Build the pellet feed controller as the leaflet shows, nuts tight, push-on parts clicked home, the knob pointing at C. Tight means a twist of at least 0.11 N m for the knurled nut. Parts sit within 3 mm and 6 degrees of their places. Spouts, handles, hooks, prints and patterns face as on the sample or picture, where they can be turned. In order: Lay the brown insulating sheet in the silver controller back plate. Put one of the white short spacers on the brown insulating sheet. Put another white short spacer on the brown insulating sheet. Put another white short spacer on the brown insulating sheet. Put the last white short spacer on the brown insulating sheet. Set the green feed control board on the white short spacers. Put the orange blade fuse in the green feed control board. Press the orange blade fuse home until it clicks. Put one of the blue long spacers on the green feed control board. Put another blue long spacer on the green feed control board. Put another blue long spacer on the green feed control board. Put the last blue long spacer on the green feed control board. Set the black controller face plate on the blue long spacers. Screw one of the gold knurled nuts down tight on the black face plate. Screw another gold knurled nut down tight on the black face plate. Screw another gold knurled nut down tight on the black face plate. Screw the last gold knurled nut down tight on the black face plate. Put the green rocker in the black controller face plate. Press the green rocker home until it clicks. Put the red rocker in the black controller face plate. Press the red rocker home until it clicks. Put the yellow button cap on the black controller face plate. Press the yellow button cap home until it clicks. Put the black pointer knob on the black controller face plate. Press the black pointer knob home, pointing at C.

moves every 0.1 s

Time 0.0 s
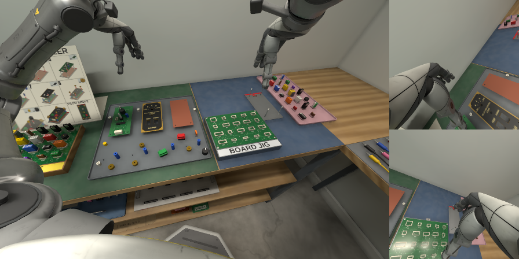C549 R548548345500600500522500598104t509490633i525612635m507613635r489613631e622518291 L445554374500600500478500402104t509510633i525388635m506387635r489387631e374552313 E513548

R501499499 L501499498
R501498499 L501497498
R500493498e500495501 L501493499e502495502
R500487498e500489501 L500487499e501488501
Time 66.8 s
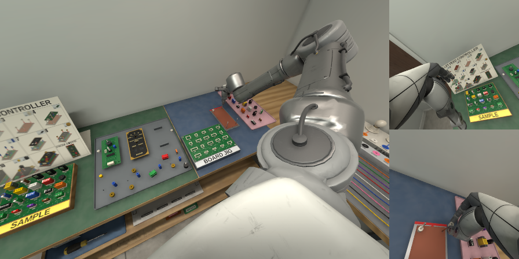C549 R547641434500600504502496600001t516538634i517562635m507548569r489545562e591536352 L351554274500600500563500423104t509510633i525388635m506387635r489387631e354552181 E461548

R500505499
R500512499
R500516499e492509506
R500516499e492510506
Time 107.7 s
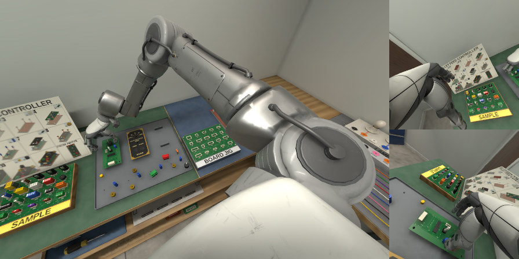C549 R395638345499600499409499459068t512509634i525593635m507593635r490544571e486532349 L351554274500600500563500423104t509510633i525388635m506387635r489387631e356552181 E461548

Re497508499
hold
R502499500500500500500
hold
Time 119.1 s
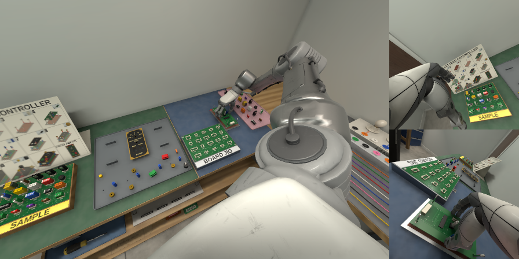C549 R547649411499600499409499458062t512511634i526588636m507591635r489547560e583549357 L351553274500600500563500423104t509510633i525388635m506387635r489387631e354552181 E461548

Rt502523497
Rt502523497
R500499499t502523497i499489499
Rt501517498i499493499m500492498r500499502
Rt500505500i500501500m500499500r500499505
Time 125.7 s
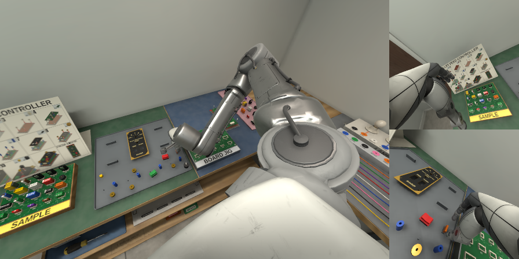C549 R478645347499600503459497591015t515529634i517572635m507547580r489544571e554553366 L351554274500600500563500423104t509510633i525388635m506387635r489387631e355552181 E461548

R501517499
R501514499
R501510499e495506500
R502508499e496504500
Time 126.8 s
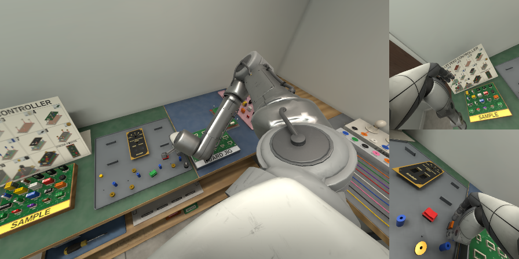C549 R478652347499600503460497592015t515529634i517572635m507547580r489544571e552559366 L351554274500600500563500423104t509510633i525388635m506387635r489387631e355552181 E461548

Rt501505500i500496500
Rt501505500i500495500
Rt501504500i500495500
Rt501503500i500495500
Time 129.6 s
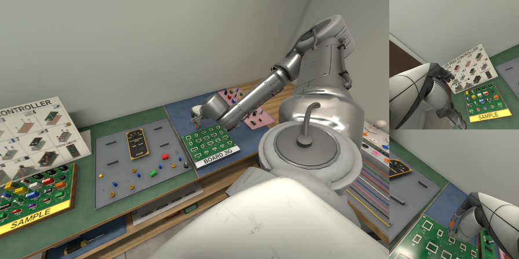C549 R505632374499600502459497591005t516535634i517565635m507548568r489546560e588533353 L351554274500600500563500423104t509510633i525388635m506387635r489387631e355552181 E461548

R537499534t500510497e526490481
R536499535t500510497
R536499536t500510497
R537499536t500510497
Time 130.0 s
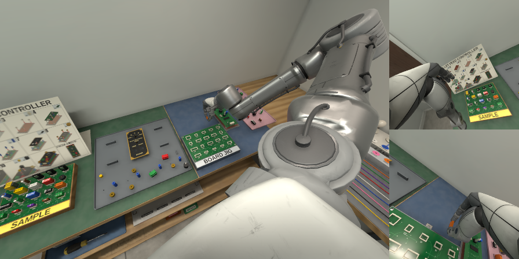C549 R520632390498600502459497591005t516535634i517565635m507548568r489546560e599529345 L351554274500600500563500423104t509510633i525388635m506387635r489387631e354552181 E461548

R536499534500499500500t500510497
R536499534t500510497
R535499533t500510497
R532500530501500500500t500510497
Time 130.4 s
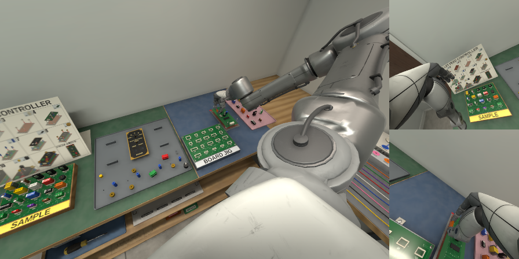C549 R536632405498600502458498591005t516535634i517565635m507548568r489546560e604528341 L350554274500600500563500423104t509510633i525388635m506387635r489387631e354552181 E461548

R525504524t500510497
R517510516t500510497
R509510508t500510497
R504505502t500510497
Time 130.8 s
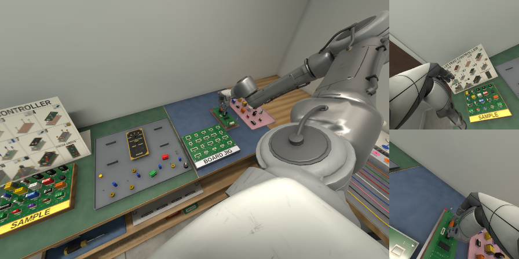C549 R542636411498600502458498591005t516535634i517565635m507548568r489546560e603530341 L350554274500600500563500423104t509510633i525388635m506387635r489387631e354552181 E461548

Rt500510497
Rt500510497
Rt500510497
Rt500510497
Rt500510497
R499499499t500510497
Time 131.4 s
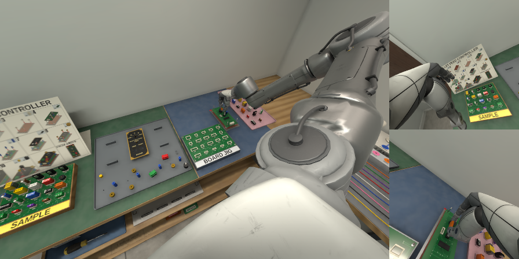C549 R542636411498600502458497591005t516535634i517565635m507548568r489546560e603530341 L350554274500600500563500423104t509510633i525388635m506387635r489387631e354552181 E461548

R499498498t500510497
Rt500510497
Rt500510497
R500499499t500510497
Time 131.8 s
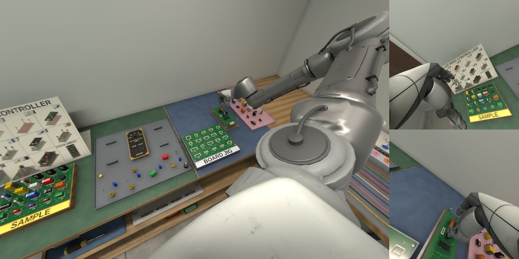C549 R542636411498600502458497591005t516535634i517565635m507548568r489546560e603530341 L351554274500600500563500423104t509510633i525388635m506387635r489387631e354552181 E461548

R500501499t500510497
R500508500t500510497
R501516499500499499500t500510497
R500518499t500510497e492510509
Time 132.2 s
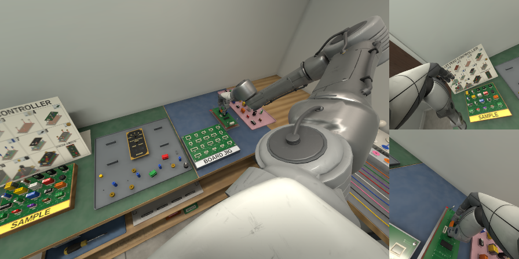C549 R542641411499600502457498590005t516535634i517565635m507548568r489546560e602532343 L350554274500600500563500423104t509510633i525388635m506387635r489387631e354552181 E461548

R501514499t500510497e494509507
R500507499t500510497e497507504
Rt500510497e497503503
Rt500510497
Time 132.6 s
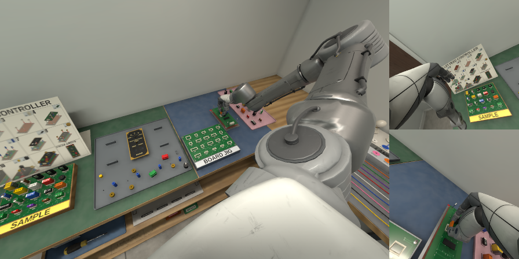C549 R542644411499600502457498590005t516535634i517565635m507548568r489546560e601534344 L351554274500600500563500423104t509510633i525388635m506387635r489387631e354552181 E461548

Rt500510497
Rt501513496i502488496
R501502499t501516495i502485495
R501504499501501501500t501516495
R500504499t501516495i502484494
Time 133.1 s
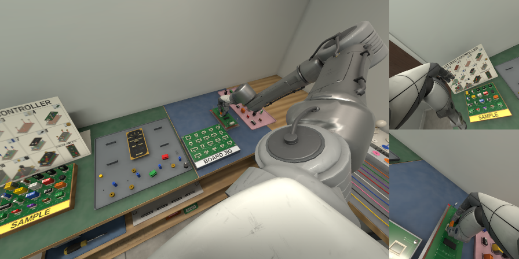C549 R542645411499600503458497591005t516536634i517565635m507548568r489546560e601535344 L351554274500600500563500423104t509510633i525388635m506387635r489387631e354552181 E461548

R500503498t501516495
R500502498t501516495
R500502499t501516495
R500502499t501516495
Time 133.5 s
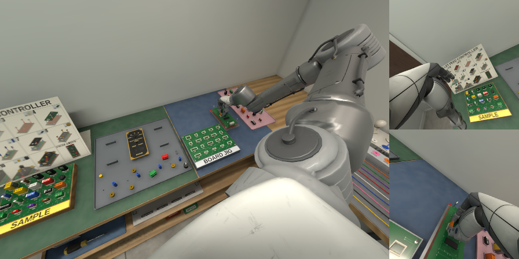C549 R542647411498600503458497591005t516535634i517565635m507548568r489546560e601536345 L351554274500600500563500423104t509510633i525388635m506387635r489387631e354552181 E461548

R500502499t501516495
Rt501516495
Rt501516495
Rt501516495
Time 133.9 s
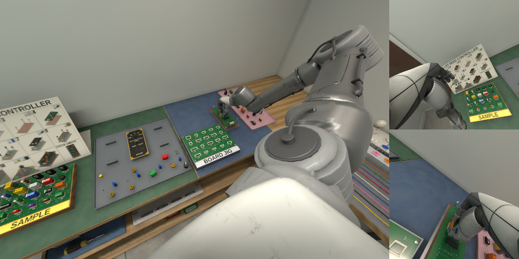C549 R542647411498600503458497591005t516535634i517565635m507548568r489546560e601537345 L350554274500600500563500423104t509510633i525388635m506387635r489387631e354552181 E461548

Rt501516495
Rt501512496i502488496
Rt500504499i500496499
Rt500499500i500501500
hold
Rt500499500i500501500
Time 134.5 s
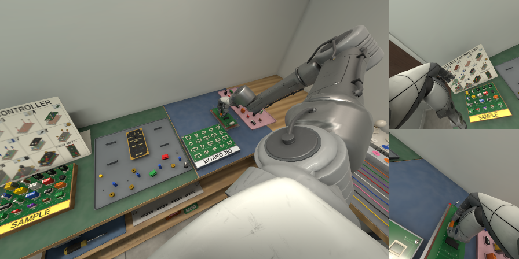C549 R542647411498600503458497591008t516533634i517567635m507548568r489546560e601537345 L351554274500600500563500423104t509510633i525388635m506387635r489387631e354552181 E461548

hold
Rt500498500i500502500
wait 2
Rm500498503r500498504
Rt500499500i500501500m500497505r500497507
R501496498m500499508r500497507
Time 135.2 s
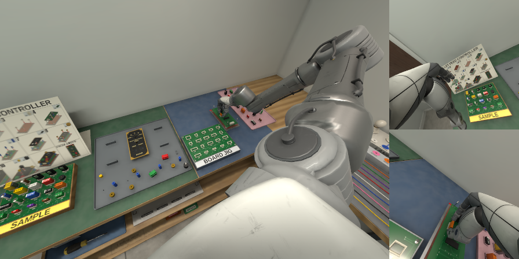C549 R542647411498600503458497591010t515532634i517569635m507546571r489544563e601537345 L351554274500600500563500423104t509510633i525388635m506387635r489387631e354552181 E461548

R501493498m500500505r500499506
R501490499502500501500i500501500m500500503r500500505
R501488499504500502500i499501500m500500502
R501492499m500500502
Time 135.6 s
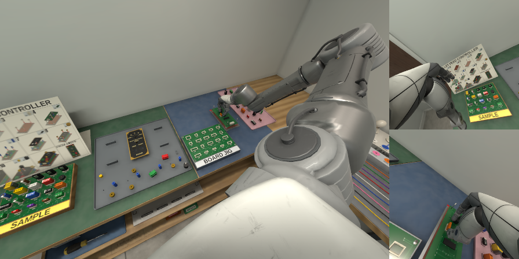C549 R542644411497600506458494591011t515531634i517571635m507546576r489543570e603535343 L351554274500600500563500423104t509510633i525388635m506387635r489387631e354552181 E461548

Rm500500502
Rm500500502
R500499499m500500502
Rt500501500i500499500m499501503
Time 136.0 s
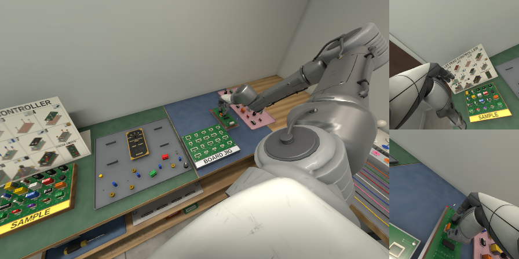C549 R542643411497600506458493590011t515531634i516571635m507546578r489543571e603535343 L350554274500600500563500423104t509510633i525388635m506387635r489387631e354552181 E461548

Rt501504500i501495500
hold
Ri500495500
Rt500503500i500495500
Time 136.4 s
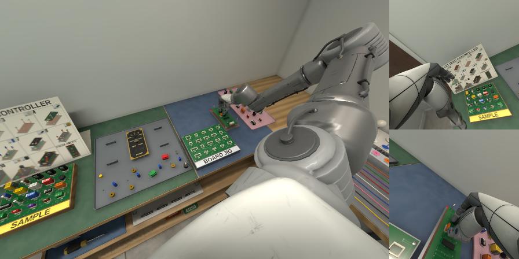C549 R542643411497600506458493590006t516535634i517567635m506547580r489543571e603535343 L351554274500600500563500423104t509510633i525388635m506387635r489387631e354552181 E461548

Ri500495500
Rt500503500i500495500
Rt500503500i500495500
Ri501495500
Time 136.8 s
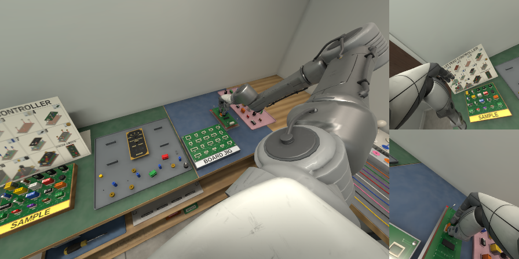C549 R542643411497600506458493590000t516538634i517561636m506547581r489543571e603535343 L351554274500600500563500423104t509510633i525388635m506387635r489387631e354552181 E461548

Rt501503501i501495500
Rt501503501i501495500
Rt500504500
Rt501506500
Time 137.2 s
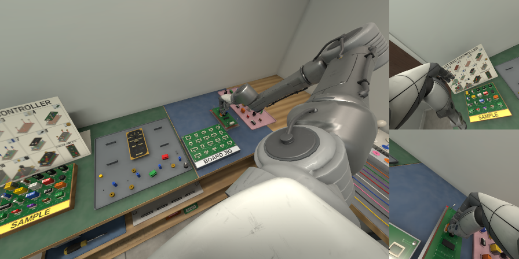C549 R542643411497600506458493590000t517541635i518555636m506547581r489543571e603535343 L351554274500600500563500423104t509510633i525388635m506387635r489387631e354552181 E461548

Rt500505499i500496499
Rt501508498i501494498m501500497r500500497
Rt500505498i500497499
Rt501506498i501495498m500500496
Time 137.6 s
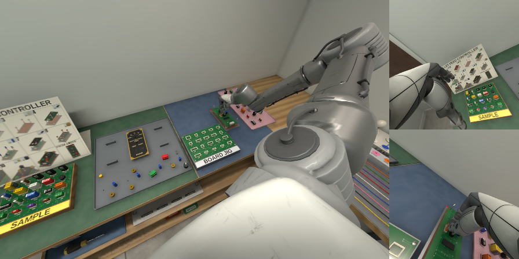C549 R542643411497600506458493590000t517543635i518555636m507547578r489543569e603535343 L351554274500600500563500423104t509510633i525388635m506387635r489387631e354552181 E461548

R500500499m500500497r500501498
R499501498m500500497r500501498
R500502498t501505499i501496499r500501498
R500502499m500500498
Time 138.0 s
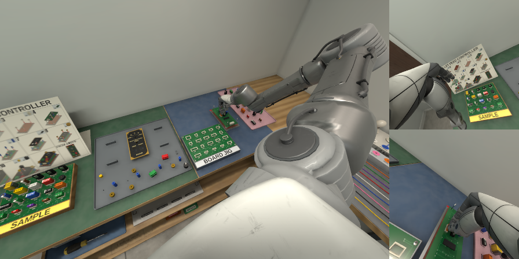C549 R542644411497600506458493590000t517543635i518556636m507547575r489544566e603536343 L351554274500600500563500423104t509510633i525388635m506387635r489387631e354552181 E461548

R501504499
R501507498t502509497i502488496
R501510498t502511496i502487495m500500501
R502513499t501512496i502485495
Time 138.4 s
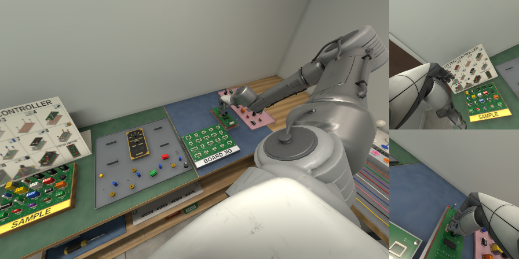C548 R542645412497600507458492590000t517544634i519555636m507547574r489544566e603537344 L350554275500600500563500423104t509510633i525388635m506387635r489387631e355553182 E461548

R502516499t501513495i501485494
R502519499t501514495i501484494m500500499
R502518499t502516494i503484493
R501518499499499499500t502517494i504482492
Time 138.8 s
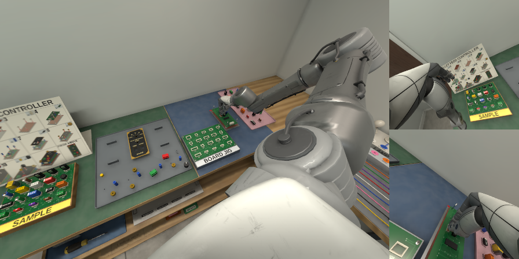C548 R542645413496600508458492590000t517544634i518554635m507547574r489544566e603538346 L350554275500600500563500423104t509510633i525388635m506387635r489387631e355553183 E461548

R504518500t502518494i504481492r500500499
R506518500t502520493i504480491
Rt502521492i504479490m500501499
R503518500t502521492i504478490r500501499
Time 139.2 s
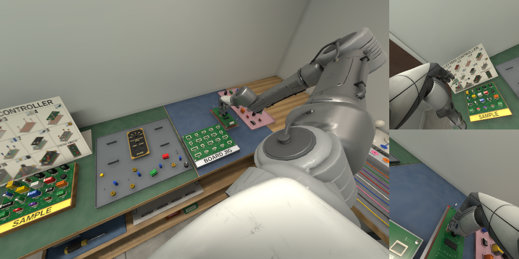C548 R542645413497600508457492590000t517544634i518554635m507547573r489544565e603538346 L350554275500600500563500423104t509510633i525388635m506387635r489387631e355553184 E461548

R502518501t502522491i504476489m500501498
R502518502t503524490i505475488r500501499
Rt503525490r500500499
Rt503525489i505473487m500500499
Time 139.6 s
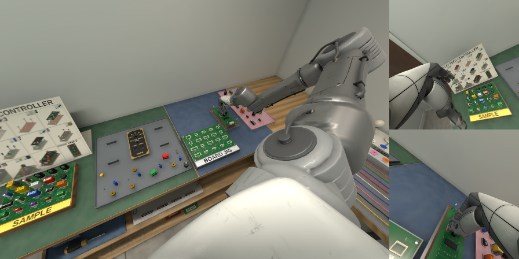C548 R542645413497600507457492590000t517544634i518554635m507548572r489546564e603538346 L350554275500600500563500423104t509510633i525388635m506387635r489387631e355553184 E461548

Rt503527488i505473486r500500499
Rt503528487i506472485m500500499
R502517502t503528488r500500499
R502510501t502519492i504482491m500499502r500499501
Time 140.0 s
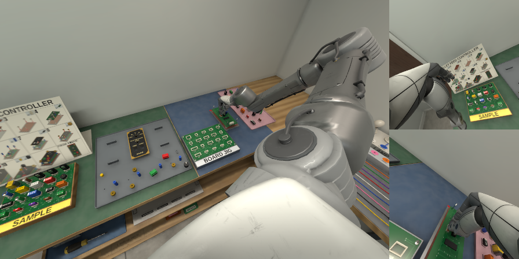C548 R542645413497600507457492590000t517544634i518553635m507548571r489545563e603538346 L350554275500600500563500423104t509510633i525388635m506387635r489387631e355553184 E461548

R502503501t499500498i500502499m500499506r500499505
R502499501t498488500i498517501m500500507r500498507
R502496499t498487500i498518501m500500507r500499506
R501495498t498487501i498518501m500500502r500499504
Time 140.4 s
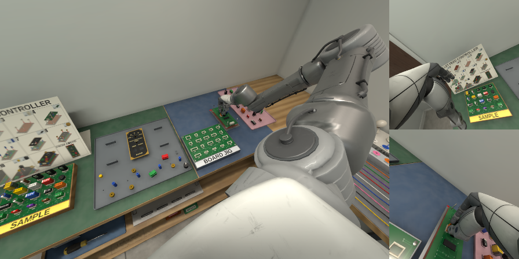C549 R542644411497600506457493590004t516535634i517565635m507547578r489543569e603536343 L350554275500600500563500423104t509510633i525388635m506387635r489387631e354552181 E461548

Ri499507500m500500502r500500502
R500501498498500499500t500498500m500500501
R500507499496500498500
R500509500i500499500
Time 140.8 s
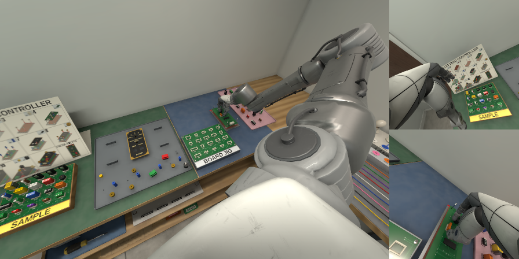C549 R542645411499600503457496590014t515529634i516572635m507547580r489543571e602536344 L350554274500600500563500423104t509510633i525388635m506387635r489387631e354552181 E461548

R500508500
hold
hold
hold
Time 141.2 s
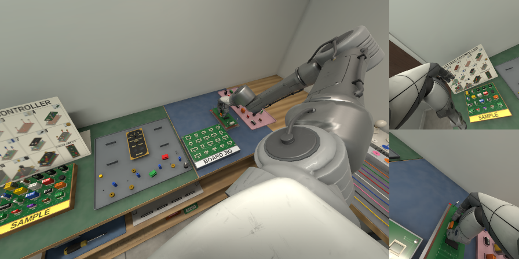C549 R542647411499600503457497590014t515529634i516572635m507547580r489543571e601537345 L351554274500600500563500423104t509510633i525388635m506387635r489387631e354552181 E461548

R500500498
hold
Rt500502500i500498500
Rt501505500i500495500
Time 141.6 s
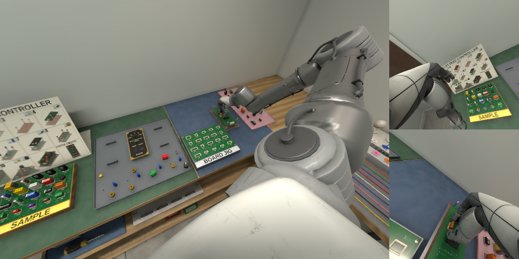C549 R542647411499600503457497590013t515529634i516571635m507547580r489543571e601537345 L350554274500600500563500423104t509510633i525388635m506387635r489387631e354552181 E461548

hold
Rt501504500i501495500
Rt501504500i501495500
Rt500499500i500498500
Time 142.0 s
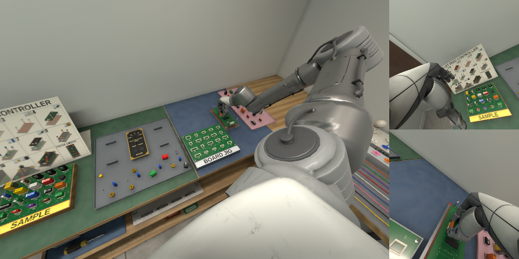C549 R542647411499600503457497590007t516534634i517567636m507547580r489543571e601537345 L351554274500600500563500423104t509510633i525388635m506387635r489387631e354552181 E461548

Rt500504499i500495498r500500499
Rt501509497i501490496m500500497r500500497
Rt501514496i502488496
Rt501513496m500500496r500500497
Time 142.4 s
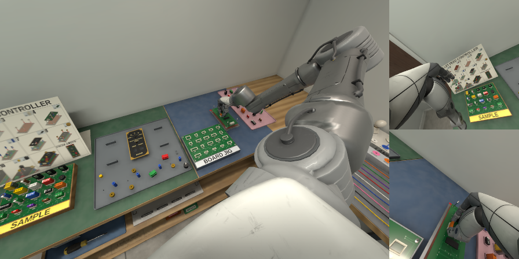C549 R542647411499600503457497590005t516535634i517565635m507547577r489543569e601537345 L351554274500600500563500423104t509510633i525388635m506387635r489387631e354552181 E461548

Rt501513496m500500497r500500497
R500497499t501512496m500500497r500500497
Rt501512496m500500497r500500497
R500496499t501512497i502488496m500500497r500501497
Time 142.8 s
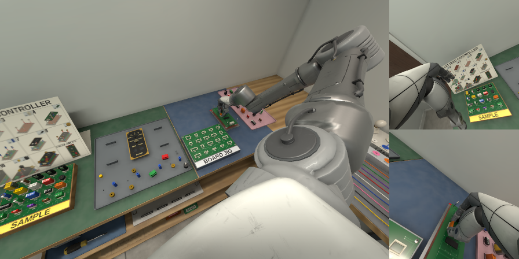C549 R542647411499600503457497590005t516535634i517565635m507548574r489544565e601537345 L351554274500600500563500423104t509510633i525388635m506387635r489387631e354552181 E461548

R500496498t501512497m500500497r500501497
Rt501512497m500500497r500501497
R500498499t501512496m500500497
Rt501512496m500500497r500501498
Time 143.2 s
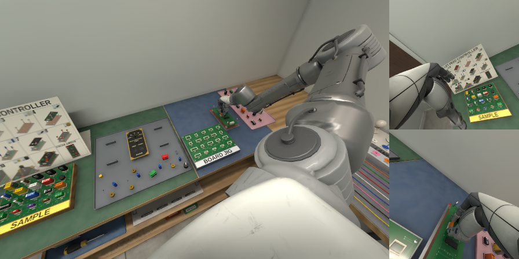C549 R542646411499600503457497590005t516535634i517565635m507548570r489545562e601536344 L351554274500600500563500423104t509510633i525388635m506387635r489387631e354552181 E461548

Rt501512496m500501497
Rt501512496r500502499
R500500498t501512496
R500501498t501512497
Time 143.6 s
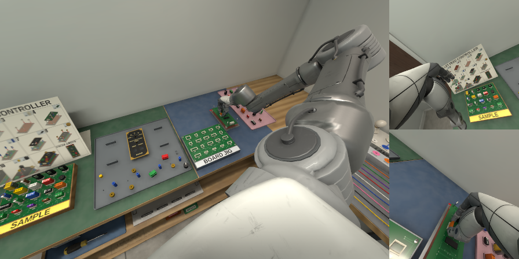C549 R542647411499600503457497590006t516535634i517565635m507549568r489547560e601536344 L351554274500600500563500423104t509510633i525388635m506387635r489387631e354552181 E461548

R500501499
R500501499
hold
hold
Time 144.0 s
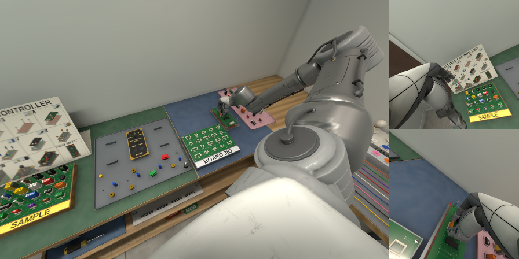C549 R542647411499600503457497590006t516535634i517565635m507549568r489547560e601537345 L351554274500600500563500423104t509510633i525388635m506387635r489387631e354552181 E461548

hold
hold
hold
R501499498
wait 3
Rt501506498i501494498
Rt500499500i500499500
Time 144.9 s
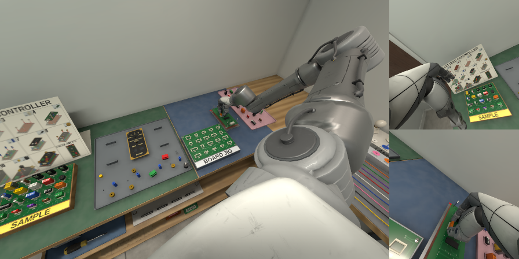C549 R542647411499600503457497590007t516534634i517566635m507549568r489547560e601537345 L351554274500600500563500423104t509510633i525388635m506387635r489387631e354552181 E461548

Ri500501500
hold
Rt500499500i500501500
Ri500501500
R500495499
R500490499
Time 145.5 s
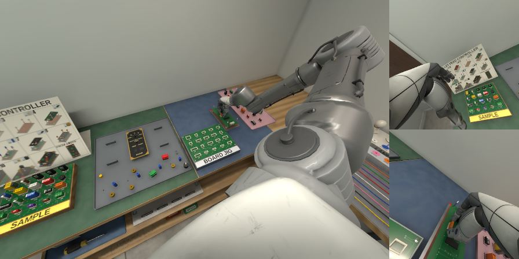C549 R542647411499600503457497590009t516532634i517567635m507549568r489547560e601537344 L351554274500600500563500423104t509510633i525388635m506387635r489387631e354552181 E461548

R500483497e498487499
R498475496500498500500m500500502r500499503e500482496
R492471489500493500500i499501500m500497505r500498506
R483476476500486500500m500499506r500497507
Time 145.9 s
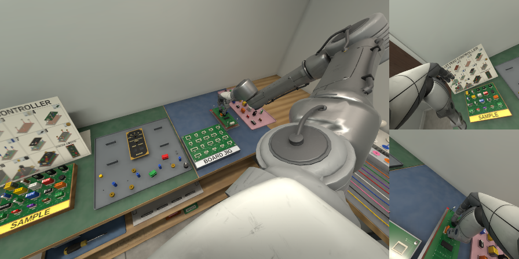C549 R541638409499600503453497588009t516532634i517568635m507548570r489546563e603530342 L351554274500600500563500423104t509510633i525388635m506387635r489387631e354552181 E461548

R477483468500480500500m500497506r500498507
R474492465500477500500m499500507r500499505
R472498464500477500500
R473501464500477500500m499501504r500500502
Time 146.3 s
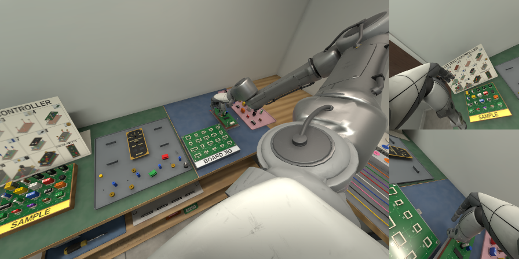C549 R530633395498600503428497570009t516532634i516569636m507546578r489544570e605528339 L350554274500600500563500423104t509510633i525388635m506387635r489387631e354552181 E461548

R473500464499476501500
R473500464499476501500m500501502
R472499464499476501500
R473500464499477500500
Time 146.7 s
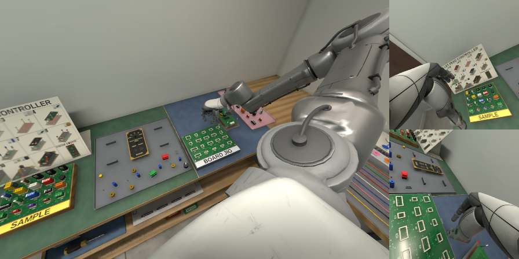C549 R518633380497600502409496540009t516532634i516569636m507547580r489544571e603528341 L350554274500600500563500423104t509510633i525388635m506387635r489387631e354552181 E461548

R472499464500477500500
R472499464500476501500
R473500464499476501500
R473500464499477500500
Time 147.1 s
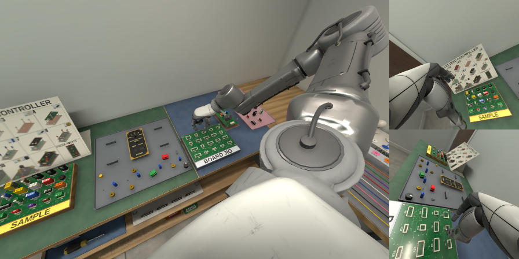C549 R506633365496600501400496507009t516532634i516569636m507547580r489544571e597528347 L351554274500600500563500423104t509510633i525388635m506387635r489387631e354552181 E461548

R473499464500477500500
R473499464500477500500
R473499464499477500500e469504519
R473499465499477500500
